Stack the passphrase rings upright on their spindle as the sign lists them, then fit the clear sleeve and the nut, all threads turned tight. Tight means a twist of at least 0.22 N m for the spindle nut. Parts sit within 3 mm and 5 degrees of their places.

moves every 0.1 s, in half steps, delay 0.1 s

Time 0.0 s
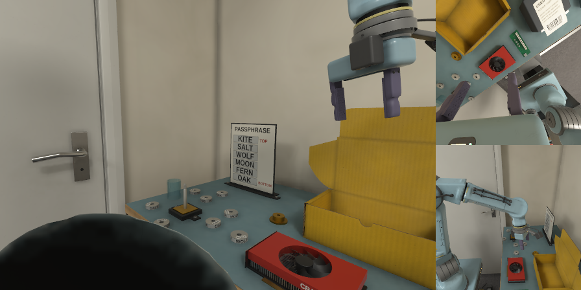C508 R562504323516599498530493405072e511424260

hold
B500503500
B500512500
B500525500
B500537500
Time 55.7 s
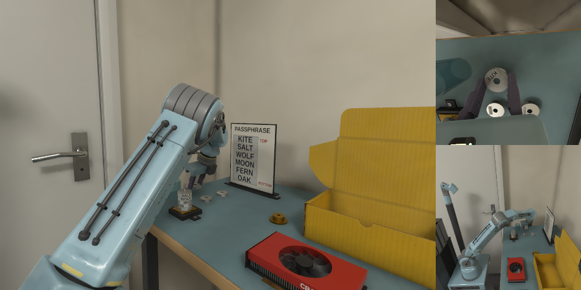C508 R486566444472593523564500577038e489501353

R501448465500534500500
R499456457500534500500
R499460447500534500500
R497468437500534500500
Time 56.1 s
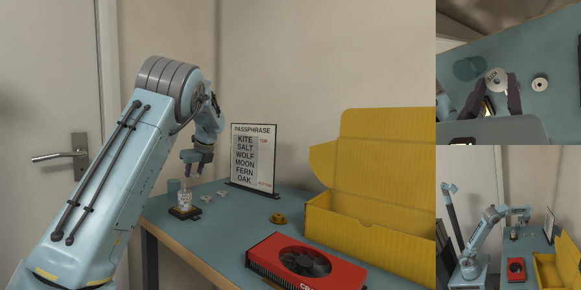C508 R486553435480593530583500555038e479488339

R497472425500534500500
R497476415500532500500
R498482409498532502500
R497486407498532502500
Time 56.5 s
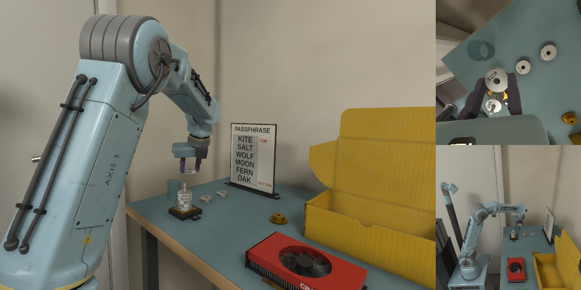C508 R486548420488593534594500535038e469481326

R496490413500532500500
R498498431500532500500
R500504451500530500500
R501510475498524500500
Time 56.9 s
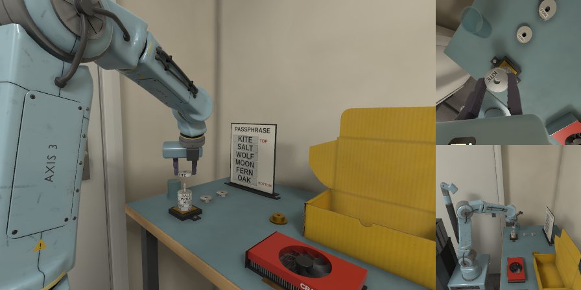C508 R485545402496593537599500511038e455476311

R500510490498518500500
hold
R500500500502502500500
hold
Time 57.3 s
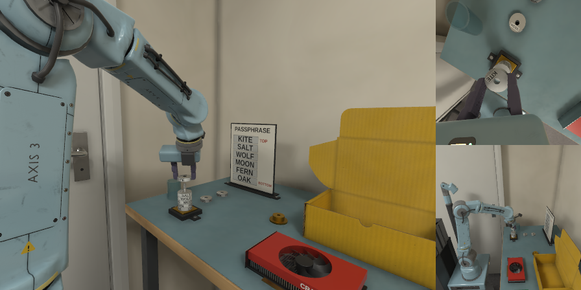C508 R485547398501593536600500497038e452476308

R500500500500500500500
hold
R500510500
R500522500
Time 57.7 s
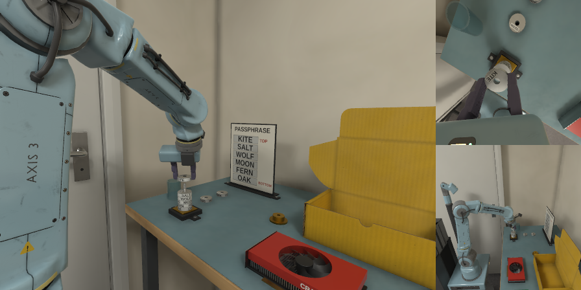C508 R485548398501593537600500497038e452476308

R500530500
R500528500
R500524500
R500520500500500500513
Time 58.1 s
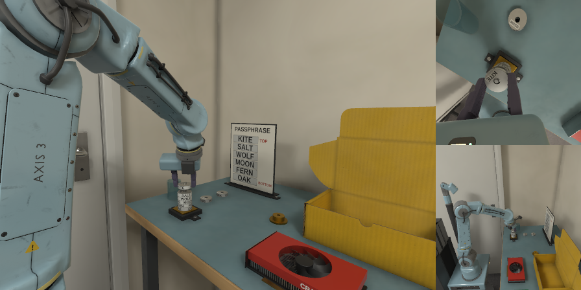C508 R485554398501593536600500497038e454476310

R500512500
hold
hold
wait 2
R500478500
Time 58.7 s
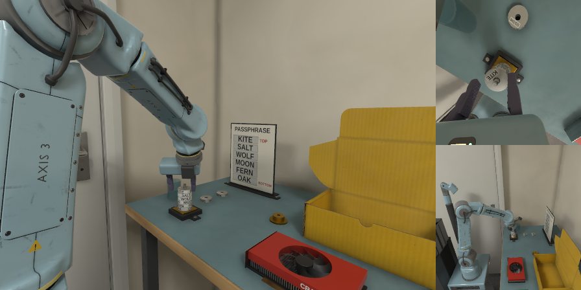C508 R485556398501593537600500497051e454476310

R498458502500500500503
R486452523498498500500
R472456551496494501504
R464472573
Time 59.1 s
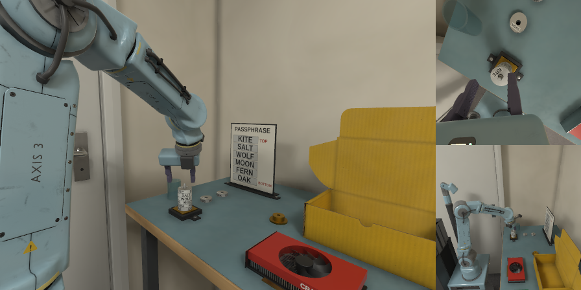C508 R484549400501593536600500498054e453476309

R460492582498496500500
R464512581498496500500
R470524572500496500504
R480530553500496500500e530518549
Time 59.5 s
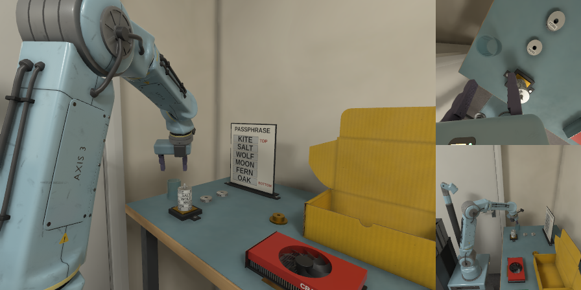C508 R475547419499594534600500502058e462480325

R490532531500496500500e523512532
R498520511
R498506502
hold
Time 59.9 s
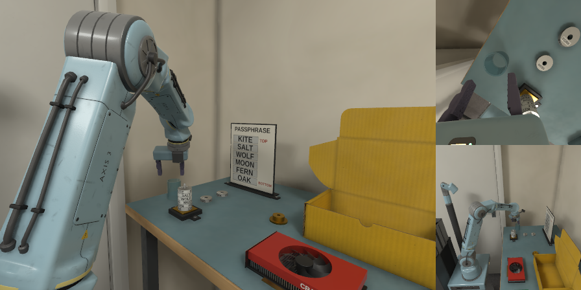C508 R473552425499594534600500504060e465481329

hold
R500518508
R501536516
R502542518
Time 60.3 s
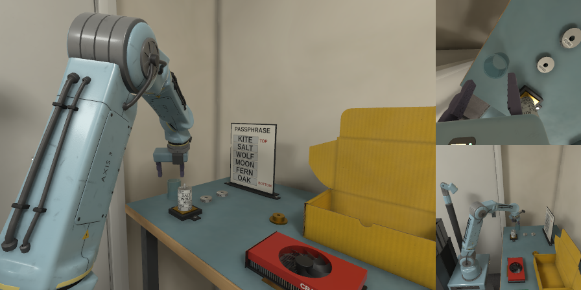C508 R473555426499594534600500504060e466482330

R499536515
R499530513
R500522510500500500483
hold
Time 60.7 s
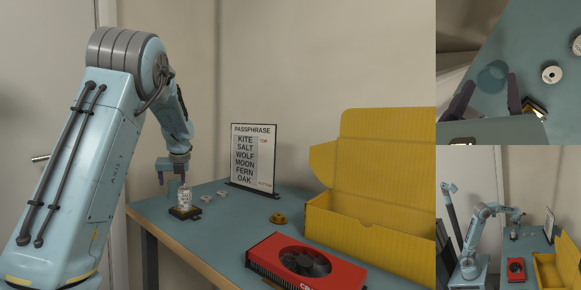C508 R473562429499594534600500504060e468484335

R498502500
hold
R500500500
R500500500500500500494
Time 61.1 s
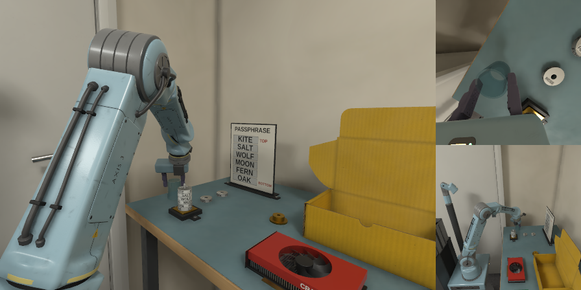C508 R473563430499594534600500504047e469484336

hold
hold
hold
R502482498
R503462493
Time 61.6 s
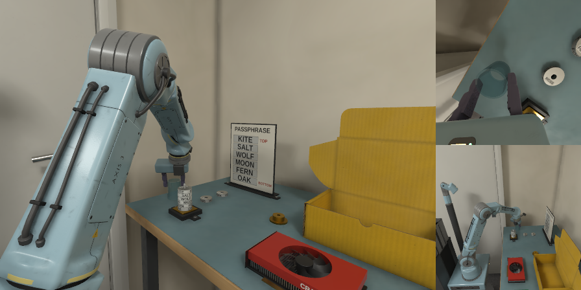C508 R473562429499594534600500504047e468484335

R506440480500502500500
R512432469500504500500
R519430453500504500500
R525438442500504500500
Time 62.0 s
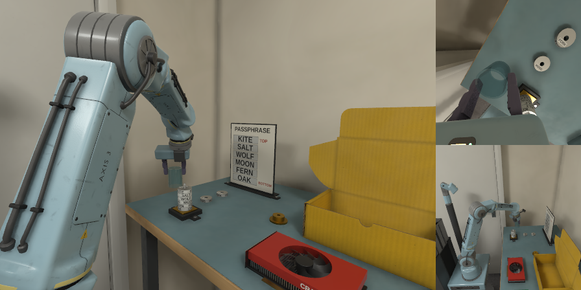C508 R475549424499594534600500502047e465481329

R530446428500504500500
R531456424
R534468426498504500500
R532478428
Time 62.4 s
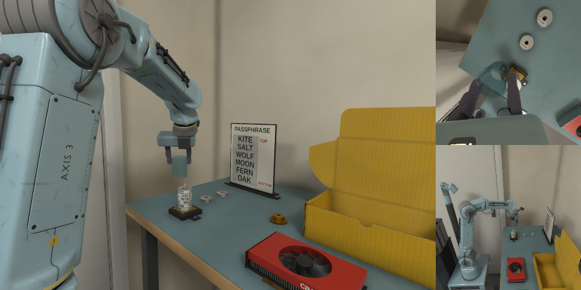C508 R482538409500594534600500500047e458477315

R523494444500504498500
R513508465
R507510484
hold
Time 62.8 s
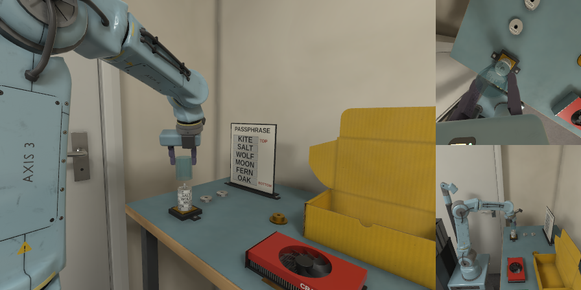C508 R486537398501594534600500497047e451475307

hold
hold
R500516502
R500532502
R500532502
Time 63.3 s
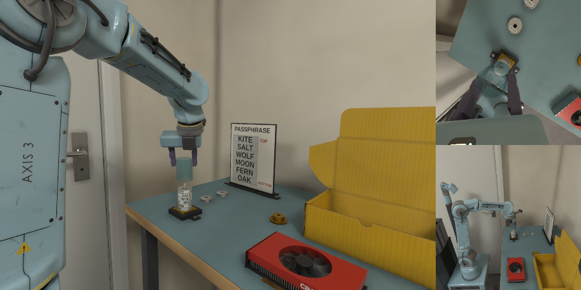C508 R486539398501594534600500497047e451476307

R498522500
R500520500
R500522500
R500532500
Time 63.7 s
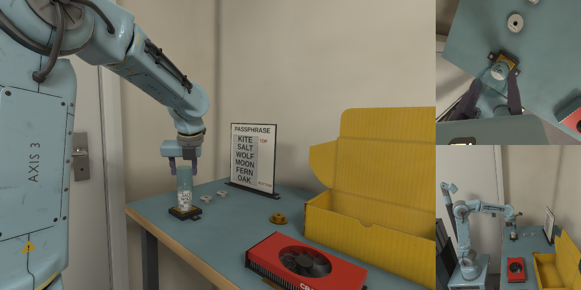C508 R486545398501594534600500497047e452476308

R500542500
R502548500
R502544500
R500546498
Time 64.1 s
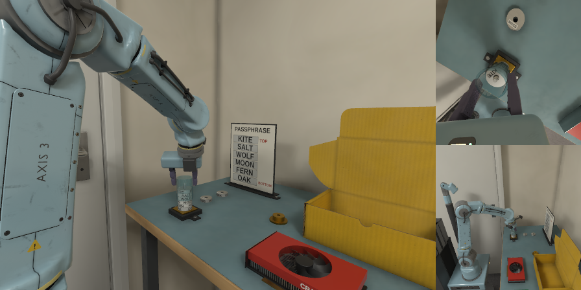C508 R486554398501594534600500497047e455476311

R500526500500502500513
hold
R500502500500500500500
hold
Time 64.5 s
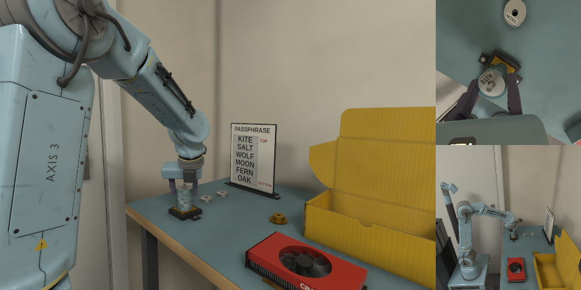C508 R486559398501594534600500496054e456476312

hold
hold
R505480497500488498500
R511464492499472496497
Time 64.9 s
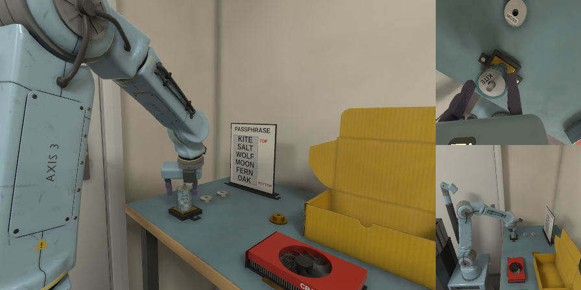C508 R486559398501594534600500498060e456476312

R514470491498454492500
R517486494498436488500
R524494495499428486500
R533498493499426486500
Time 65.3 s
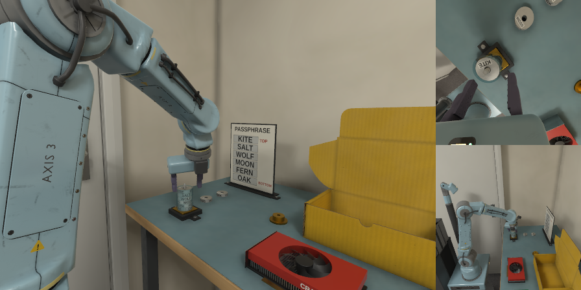C508 R490553396493595531590492544057e458476312

R543500491497426486496
R557504488497424486500e552510514
R571506485499422486500
R579506486499418484500
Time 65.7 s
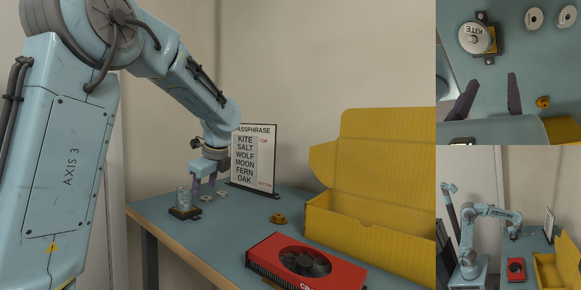C508 R503553393486596524550486585053e468478315

R573508487498414482500
R567508486498412482496
R574510485496408482500
R581512485496406482500
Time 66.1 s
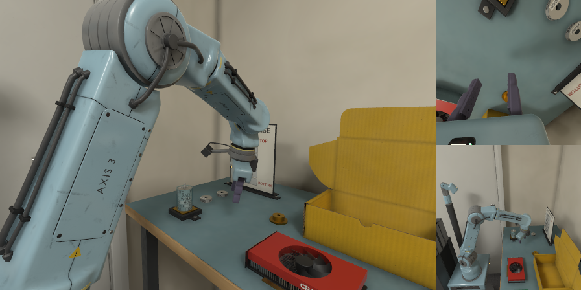C508 R517555390485598515493484599049e478482317

R583514485498402482500e569530506
R579514486498400482496
R563516489498404482500
R544518493498406482500
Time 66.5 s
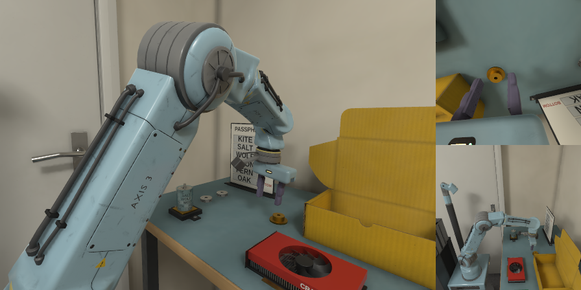C508 R536558387492600503420492560045e495489319

R524514495499424484500
R510512498498444488500
R502508500499460494500
R500502500500472498500
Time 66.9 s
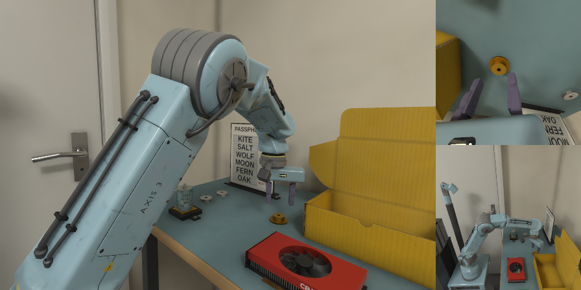C508 R539561386499600500402499521045e496490319

R500500500500484500500
hold
hold
hold
R502518502
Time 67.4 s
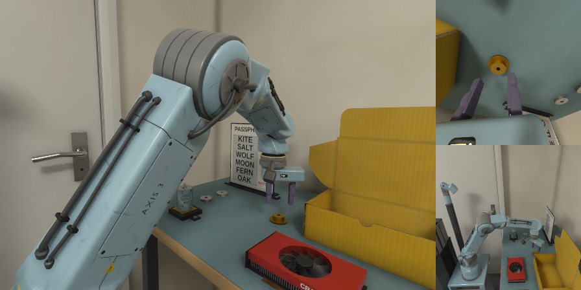C508 R539561386500600500401500510045e497490319

R507536505
R507542505500500500500
R505536503
R502528502e516510499
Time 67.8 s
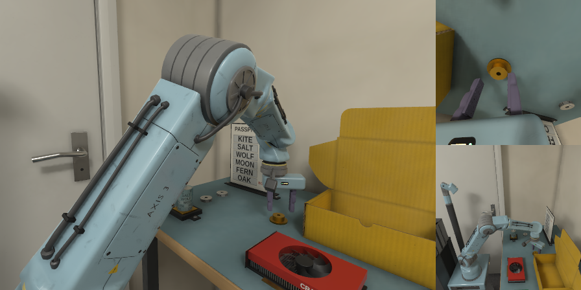C508 R540568387500600500401500510045e500492320

R502524502500500500460
R502512500500500500460
R502504500500500500460
R502500500500500500469
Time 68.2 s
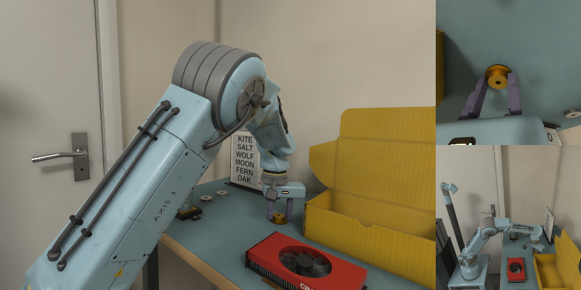C508 R540572387500600500401500510029e502494320

hold
hold
hold
hold
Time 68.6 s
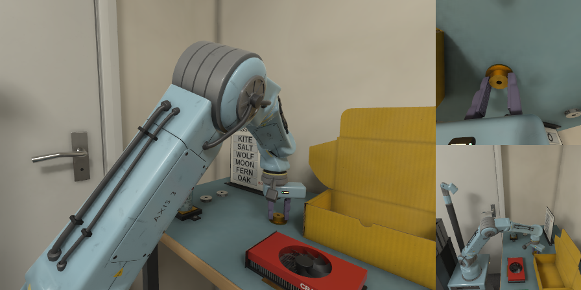C508 R541572387500600500401500510029e502494320

R496480501500492500500
R490462500500478498500
R478460502500450498500
R464466505500424500500
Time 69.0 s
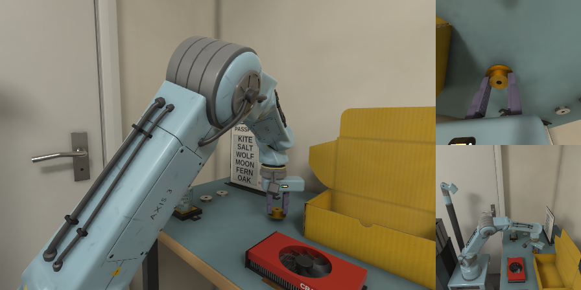C508 R538566388500600500401500490029e500492319

R442468508500416500500
R420464508500418500500
R410462510500420500500e466478484
R410464510500422500500e469480486
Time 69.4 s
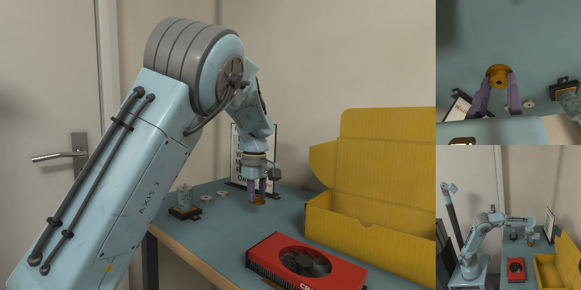C508 R522558390500600500426500433029e493488316

R408466511500414500500e469482488
R408466511500408500500e472486492
R413466512500404500500e478490492
R413466512500404500500
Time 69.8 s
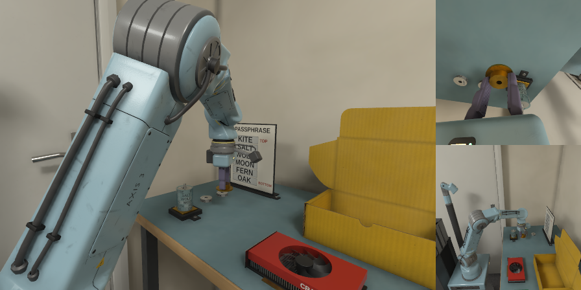C508 R505551392501600500476500403029e488485314

R410466510498404500500
R416468509498410500500
R437474509500430502500
R456482507500452502500
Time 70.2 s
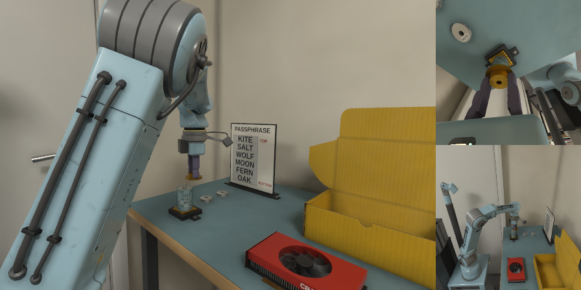C508 R485544394500600500548500413029e484483313

R476490503500474500500
hold
hold
hold
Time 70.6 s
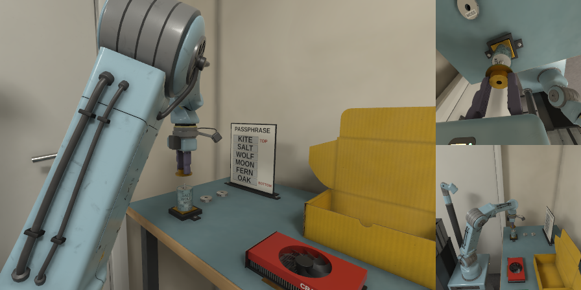C508 R482543395500600500558500419029e484483314

R502518502
R502534502
R502530502
R500520500
